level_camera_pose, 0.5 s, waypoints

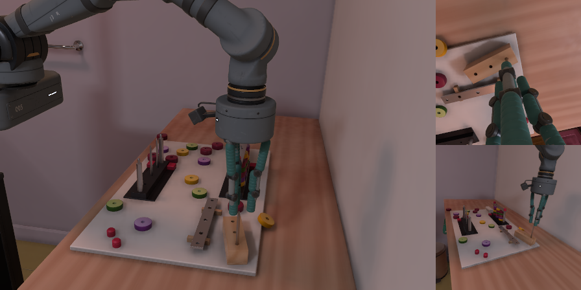R 53 368 619, 0 100 0, 34 0 -94, 25. Base. Camera 504, 1 38 93, 100 -3 0
R513592405500600500534500406025 B500500500

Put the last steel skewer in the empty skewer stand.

R513608405501600500534500406018
